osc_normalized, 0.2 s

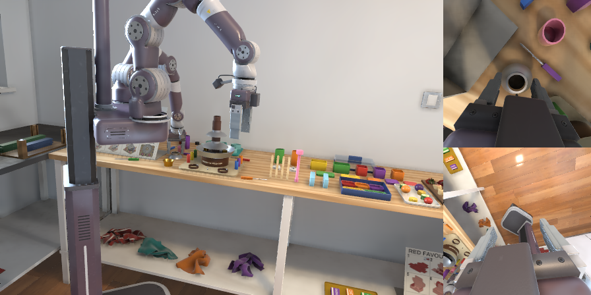R 277 -408 1136, 0 0 -100, -71 -70 0, 94. L 355 453 835, 4 25 -97, 98 -18 -1, 64. Base. Camera -193 -1256 1337, 42 87 -25, 90 -42 6

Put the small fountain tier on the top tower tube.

[0.000, 0.000, 0.000, 0.000, 0.000, 0.000, -1.00, 0.000, -0.002, -0.004, 0.000, 0.000, 0.000, -0.36, 0.000, 0.000, 0.000]
